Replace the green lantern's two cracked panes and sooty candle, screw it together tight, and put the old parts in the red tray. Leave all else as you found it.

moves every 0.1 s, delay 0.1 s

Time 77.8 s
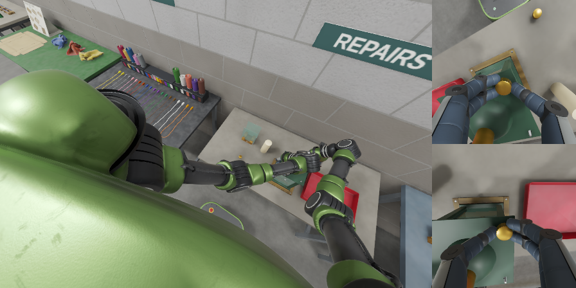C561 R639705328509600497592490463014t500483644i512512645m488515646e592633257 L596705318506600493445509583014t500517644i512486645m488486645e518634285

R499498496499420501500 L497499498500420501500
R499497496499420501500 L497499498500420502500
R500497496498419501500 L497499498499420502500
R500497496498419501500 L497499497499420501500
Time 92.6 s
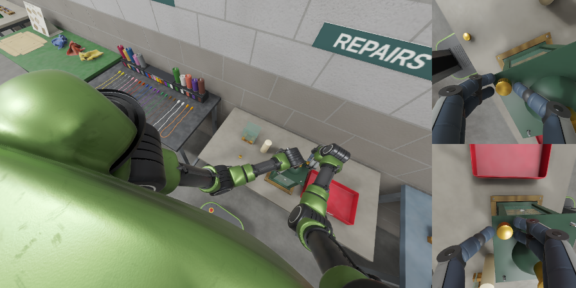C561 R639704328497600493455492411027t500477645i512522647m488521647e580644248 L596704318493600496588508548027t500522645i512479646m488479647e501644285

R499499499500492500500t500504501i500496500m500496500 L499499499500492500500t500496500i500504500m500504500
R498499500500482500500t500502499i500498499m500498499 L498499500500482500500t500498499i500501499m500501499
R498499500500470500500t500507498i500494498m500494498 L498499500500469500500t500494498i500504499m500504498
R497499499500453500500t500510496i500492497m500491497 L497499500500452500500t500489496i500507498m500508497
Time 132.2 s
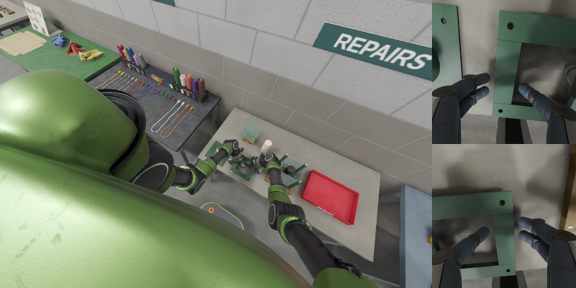C561 R566748333503600498585496447045t500468645i512530646m488530646e562646252 L535747341497600501585503447044t500532645i512470646m488470646e473653288

R501481499 L497473503i500499500
R502467497 L492459512500498499500
R503457494501500500500 L486450523500495499500
R503450492 L481447533500492499500
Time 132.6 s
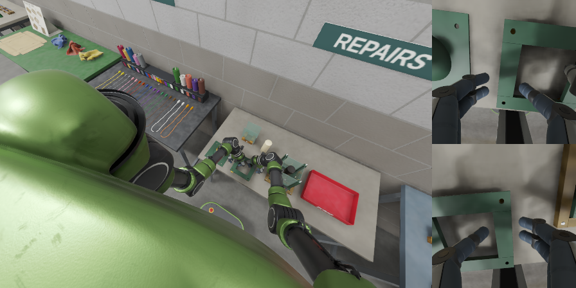C561 R566742332503600498585497447045t500468645i512531646m488531646e562647249 L534740343498600501585502448045t500532645i512469646m488470646e471654286

R504447490501501501500 L477447539500491500500
R505445490 L476447542500490500500
R506445490 L476447543500490500500
R506445490 L475447543499490500500
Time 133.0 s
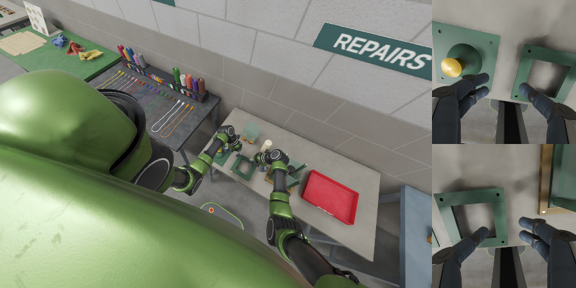C561 R567726330502600499585498447045t500468645i512531646m488531646e560651240 L527724355499600501590502456045t500532645i512469646m488470646e470654288

R506445490500500501500 L475447543499490500500
R506446489 L475447543500490499500
R506447489 L476448542500490499500
R505452490500500501500 L477450540500490499500
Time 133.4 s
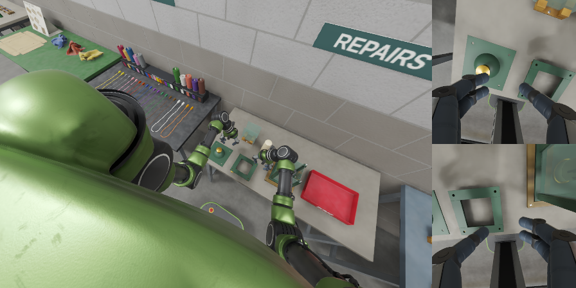C561 R569710328501600500584499447045t500468645i512531646m488531646e559652235 L520708368500600500594500466045t500532645i512469646m488470646e470652293

R504458491 L479454536500491500500
R503467493 L483462529500493500500
R502475495 L487471522500495500500
R502484496 L491482514
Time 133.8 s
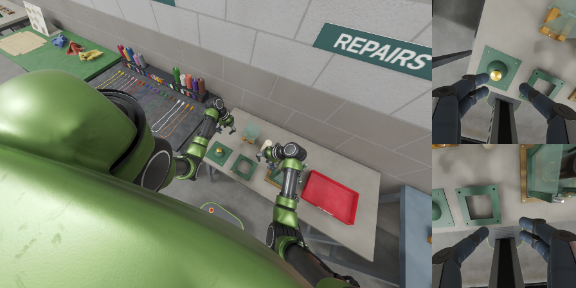C561 R571696325501600500584500446045t500468645i512531646m488531646e560653233 L513694380500600500597500475045t500532645i512469646m488470646e470650302

hold
L498495502
hold
R500499499
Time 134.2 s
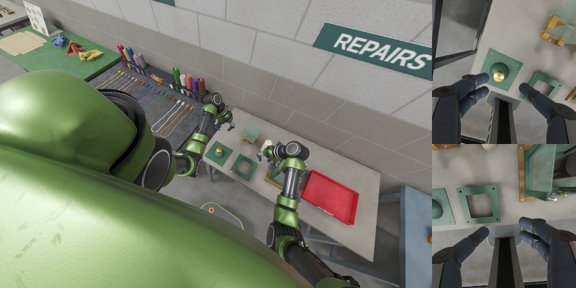C561 R571694325500600500584499446045t500468645i512531646m488531646e560653234 L512692382501600500597499476045t500532645i512469646m488470646e470649304

L500499499
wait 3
R501500499 L501500498
hold
hold
L501499498
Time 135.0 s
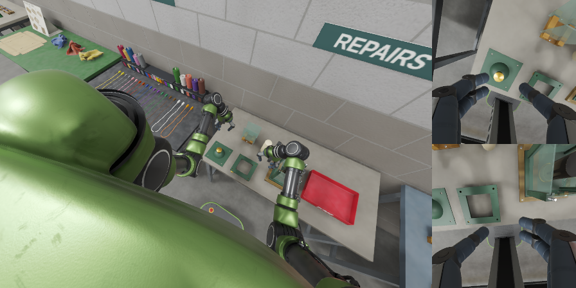C561 R571694325500600500584499446045t500468645i512531646m488531646e560653234 L512692382500600500597500476045t500532645i512469646m488470646e470649304

hold
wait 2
B501499500
B504492500
B509481501
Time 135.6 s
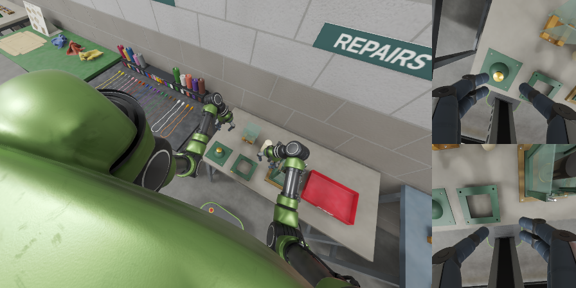C561 R571694325501600500584499446045t500468645i512531646m488531646e560653234 L513692382500600500597500476045t500532645i512469646m488470646e470649304

B515468501
B520457502
B524449501
B527443502
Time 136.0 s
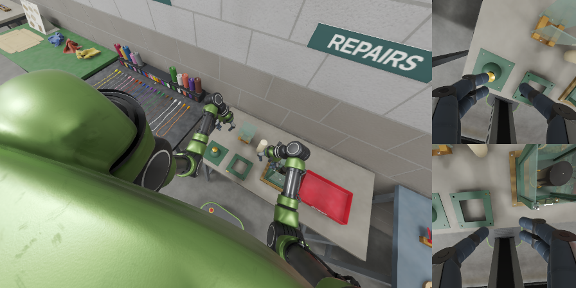C561 R573694324501600500584499446045t500468645i512531646m488531646e563653233 L515692381501600500597499476045t500532645i512469646m488470646e473649303

B528440502
B528440502
B527444502
B524450502
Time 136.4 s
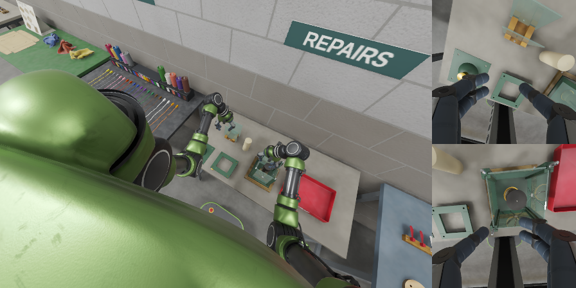C561 R571695325500600500584500446045t500468645i512531646m488531646e559653234 L512692382500600500597500476045t500532645i512469646m488470646e469649304

B520457502
B515467501
B510478500
hold
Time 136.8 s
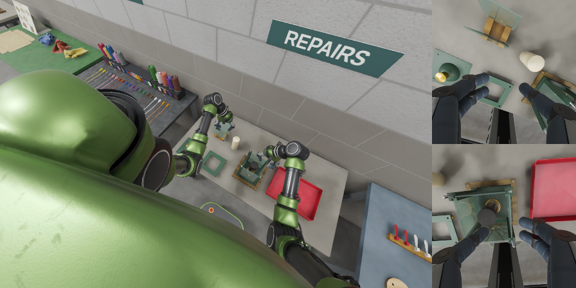C561 R570695325500600500584500446045t500468645i512531646m488531646e558653234 L512692381500600500597500476045t500532645i512469646m488470646e468649304

hold
hold
hold
hold
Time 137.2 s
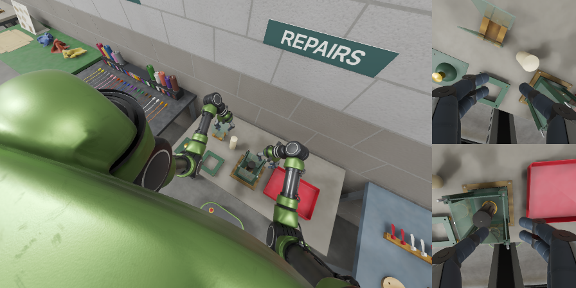C561 R571694325501600500584499447045t500468645i512531646m488531646e560653234 L512692381500600500597500476045t500532645i512469646m488470646e470649304

hold
hold
hold
hold
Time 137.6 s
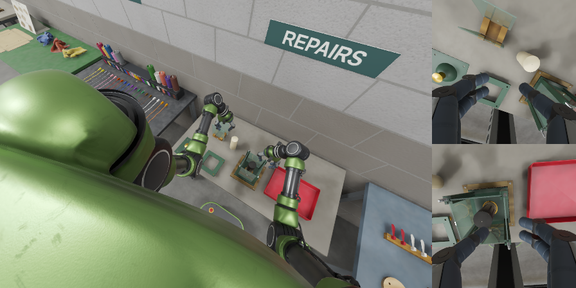C561 R571695325500600500584499446045t500468645i512531646m488531646e560653234 L513692382500600500597500476045t500532645i512469646m488470646e470649304

hold
hold
hold
hold
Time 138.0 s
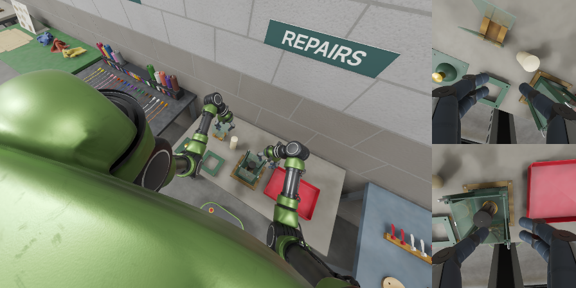C561 R571694325501600500584499446045t500468645i512531646m488531646e560653234 L513692381500600500597500476045t500532645i512469646m488470646e470649304

hold
R502512497t500508500i500492500m500492500
R502525496t500512500i500489500m500489500
R502534496500501501500t500505500i500496500m500496500
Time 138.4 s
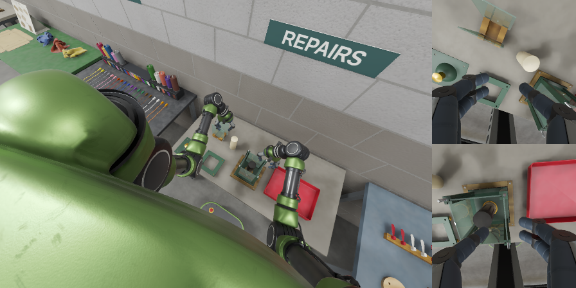C561 R571695325500600500584499447043t500469646i512530646m488529646e560653234 L513692382500600500597500476045t500532645i512469646m488470646e470649304

R502535497t500511497i500492498m500492498
R502533498t500503500i500498500m500497500
R501531498t500510497i500493499m500493499
R500528498t500522490i500483494m500483494
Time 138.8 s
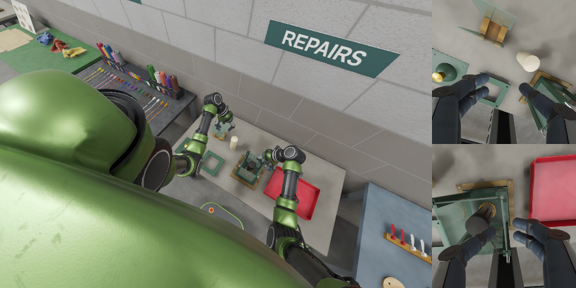C561 R572705324500600499584500446022t500481644i512520645m488520645e560653233 L513692382500600500597500476045t500532645i512469646m488470646e470649304

R500524498t500502500i500499500m500498500
R500517498t500492503i500504502m500504502
Rt500484507
R500504499i500504502
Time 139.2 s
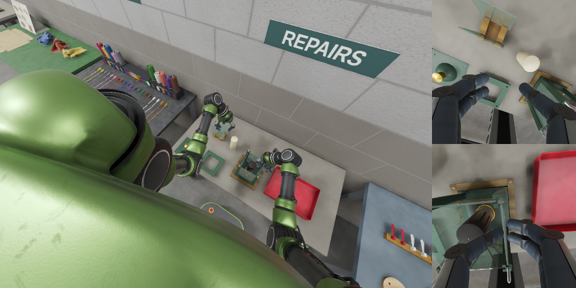C561 R572713324500600499584500446010t500488643i512515645m488514645e560653232 L513692382500600500597500476045t500532645i512469646m488470646e470649304

Rt500497501
hold
hold
Rt500504500i500497500m500497500
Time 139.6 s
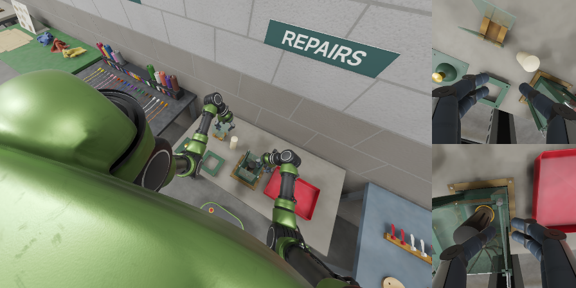C561 R572714324500600500584500446022t500479646i512519647m488519646e560653232 L513692382500600500597500476045t500532645i512469646m488470646e470649304

Rt500505500i500495500m500495500
Rt500505500i500495500
Rt500505500i500495500m500495500
Rt500505500i500495500m500495500
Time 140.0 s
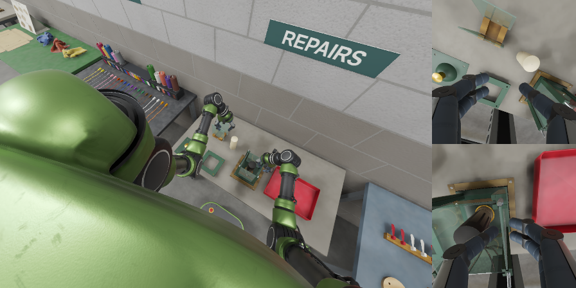C561 R572714324500600500584500446014t500484646i512515647m488515646e560653232 L513692382500600500597500476045t500532645i512469646m488470646e470649304

Rt500505500i500495500m500495500
Rt500505500i500495500m500495500
Rt500505500i500495500m500495500
Rt500505500i500495500m500495500
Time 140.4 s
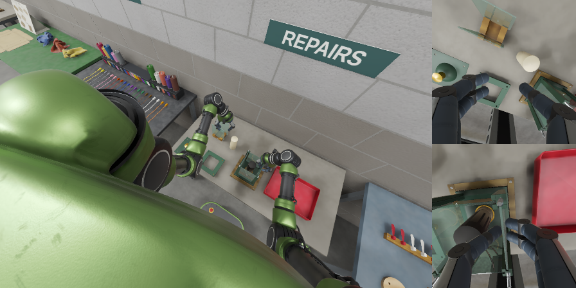C561 R572714324500600500584500446003t500489646i512510647m488510647e560653232 L513692382500600500597500476045t500532645i512469646m488470646e470649304

R499499499t500506497i500496498m500496498
R499498499t500520488i500485492m500485492
R498493499t500532476i500475484m500475484
R499485499t500535473i500471482m500471482
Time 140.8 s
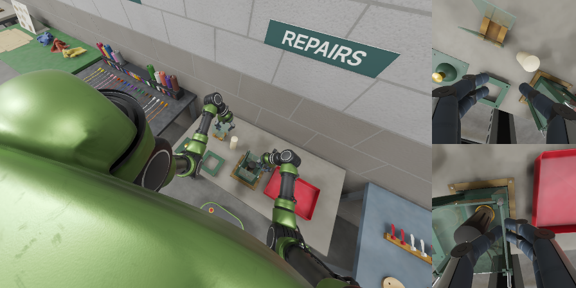C561 R572714324500600500584500446000t500493645i512507646m488507646e560653232 L513692382500600500597500476045t500532645i512469646m488470646e470649304

R499473499i500471482m500471482
R500462499t500533475
R500452499
R500445499
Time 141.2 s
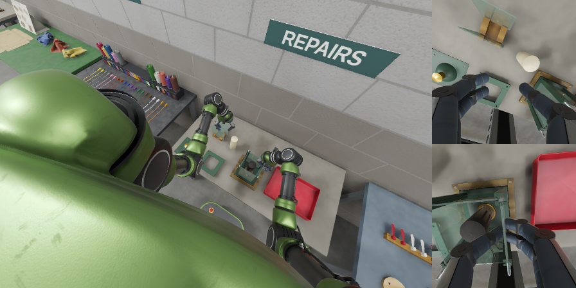C561 R572708324500600500584500446000t500494644i512507646m488507646e560653232 L513692382500600500597500476045t500532645i512469646m488470646e470649304

R500442499
R500440499
R500440499
R500440498
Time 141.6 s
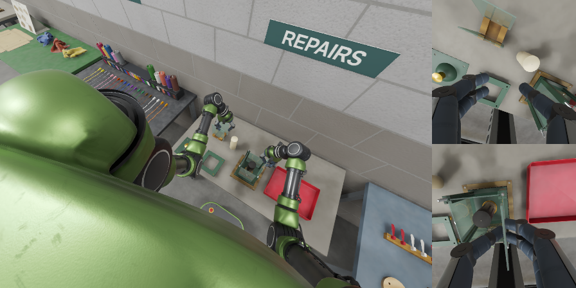C561 R572692324500600500584500446000t500494644i512507646m488507646e560653234 L513692382500600500597500476045t500532645i512469646m488470646e470649304

R502441496500500500500
R507444493500500499500
R521456484502500494500
R536472473503501487500
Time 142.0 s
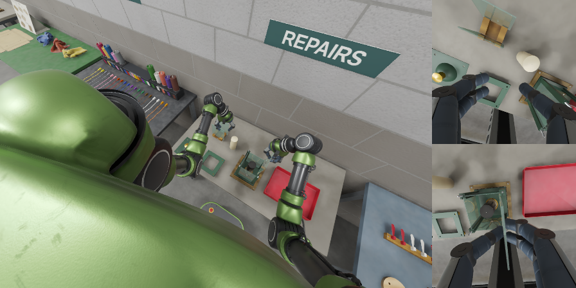C561 R572674324500600500584500446000t500494644i512507646m488507646e562651238 L513692381500600500597500476045t500532645i512469646m488470646e470649304

R548493464502501483500
R554511460498502481500
R553529461493502481500t500532477
R550541464488503480500
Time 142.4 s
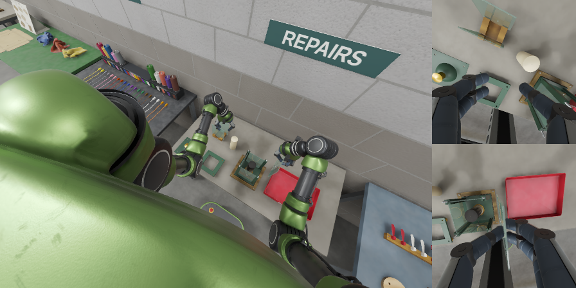C561 R585669315514599502583489445000t500494644i512507646m488507646e562652234 L513692381500600500597500476045t500532645i512469646m488470646e470649304

R546551468485502481500
R543556470482502483500
R541559472482502485500
R539561472481501486500m500470481
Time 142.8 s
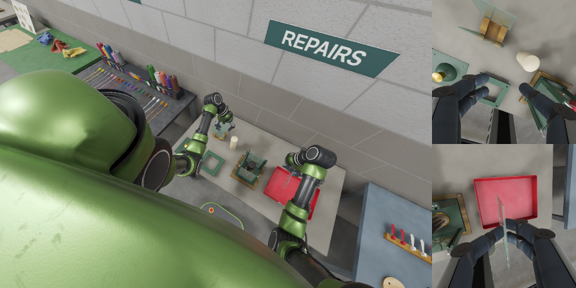C561 R600682305533594489577467446000t500494644i512507646m488507646e561654228 L513692382500600500597500476045t500532645i512469646m488470646e470649304

R539562472483501486500
R538562472484500486500
R537559473487500486500
R534556475489500486500
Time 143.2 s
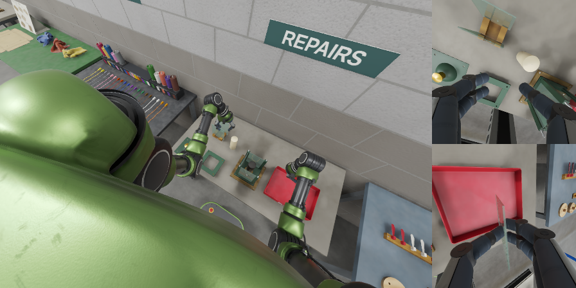C561 R612701297545584471570447453000t500494644i512507646m488507646e561654227 L513692382500600500597500476045t500532645i512469646m488470646e470649304

R526550481492500488500
R518544486
R510539492
R504537495499500498500
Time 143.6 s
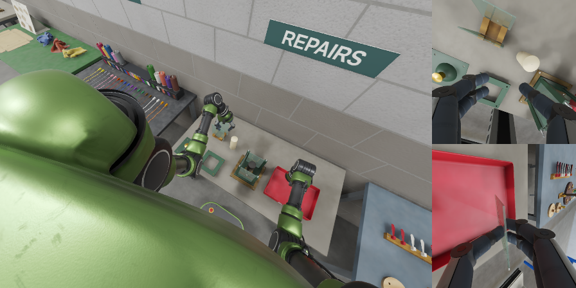C561 R622717290555575463562433459000t500494644i512507646m488507646e561654228 L513692382500600500597500476045t500532645i512469646m488470646e470649304

R500534499498500497500
R496530501497500495500
R493526504496499493500i500470481
R490524505494499491500
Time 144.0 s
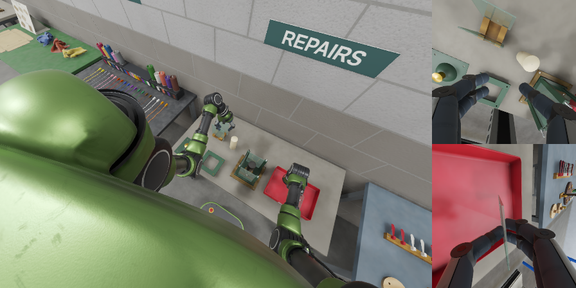C561 R623727290558572461560430460000t500494644i512507646m488507646e562653230 L513692382500600500597500476045t500532645i512469646m488470646e470649304

R488523506494499490500
R487523508494500490500
R487525507495500492500
R489526507497500495500
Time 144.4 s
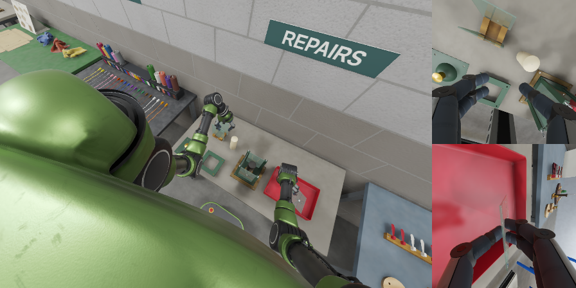C561 R620734292565563457552422466000t500493644i512507646m488507645e563652236 L513692382500600500597500476045t500532645i512469646m488470646e470649304

R490525505
R492523504
R494517502
Ri500472483m500472483
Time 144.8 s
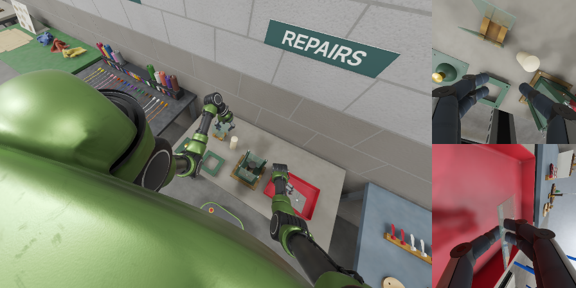C561 R617742294568558455548418468000t500492645i512506645m488506645e564649244 L513692381500600500597500476045t500532645i512469646m488470646e470649304

hold
hold
hold
hold
R502499499503500505500t500521488i500484492m500483492
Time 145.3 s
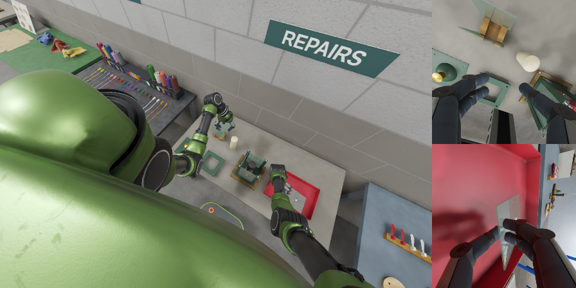C561 R616745294568558455548418468000t500492645i512506645m488506645e564648246 L513692382500600500597500476045t500532645i512469646m488470646e470649304

R503498498506500509500t500502499i500498499m500498499
R505499496510500514500t500499500i500501500m500501500
R506499495512500518500t500498499i500503500m500503500
R506500494514500520500t500498499i500504500m500504500
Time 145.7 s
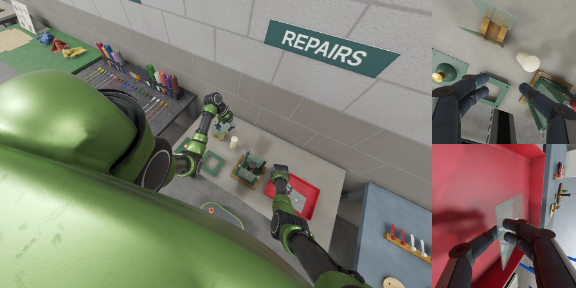C561 R617745294564564457553423465001t500489646i512506645m488506645e564650242 L513692381500600500597500476045t500532645i512469646m488470646e470649304

R506501495515500521500t500495499i500508501m500508501
R506502495515500521500t500485499i500519501m500519501
R507502495515500522500t500480499i500520501m500520501
R507501495515500522500t500481499i500514501m500514501
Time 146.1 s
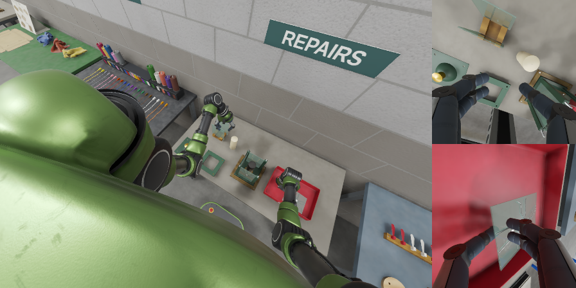C561 R618746293548581468568442455016t500482645i512515646m488515646e565652235 L513692382500600500597500476045t500532645i512469646m488470646e470649304

R507501495515500522500t500487499
R506502495515500521500i500502500
R506503495514500521500
R506503496514500519500t500503501
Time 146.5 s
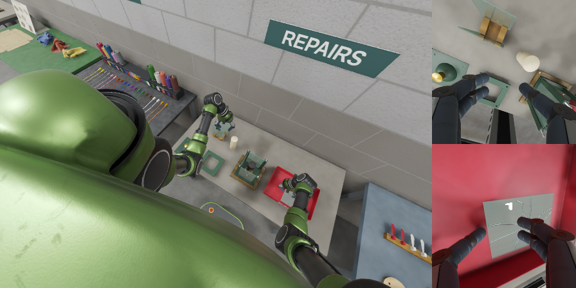C561 R620747292528594481579467448049t500463644i512529647m488528647e569652232 L513692382500600500597500476045t500532645i512469646m488470646e470649304

R506499497512500517500t500507501
R503484497509500512500t500508501
R501465498505498507500
R497451500504488502500
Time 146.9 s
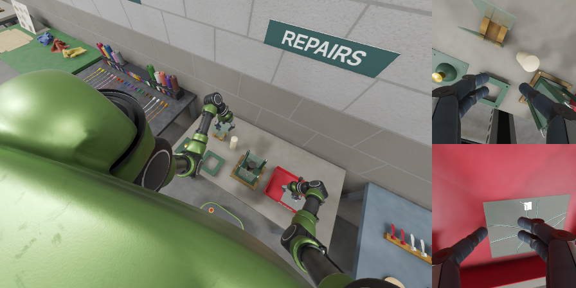C561 R621746291508600495583490445043t500468645i512529646m488529647e573651230 L512692382500600500597500476045t500532645i512469646m488470646e470649304

R492445501504475497500
R488447501507461491500
R486450502510453485500
R485454502512448480500
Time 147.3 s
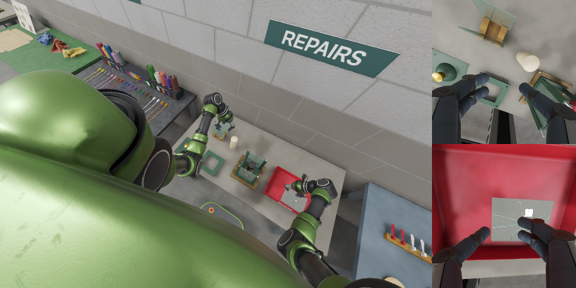C561 R620732292510599501592491462042t500470645i512529646m488529647e569653227 L512692382500600500597500476045t500532645i512469646m488470646e470649304

R484456502512447476500
R483456502509447474500
R483455502506447472500
R483454503502447472500
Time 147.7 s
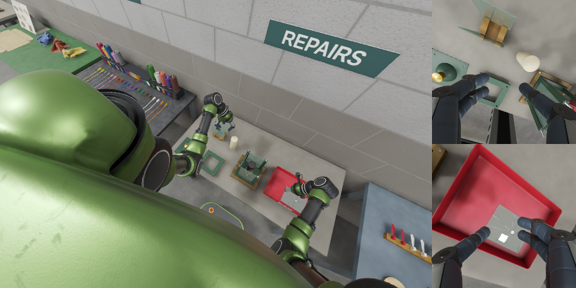C561 R616718293526594523595470512042t500470645i512529646m488529647e559655219 L513692382500600500597500476045t500532645i512469646m488470646e470649304

R483455504497446472500
R481457506494447472500
R478460507491447472500
R475464508488447473500
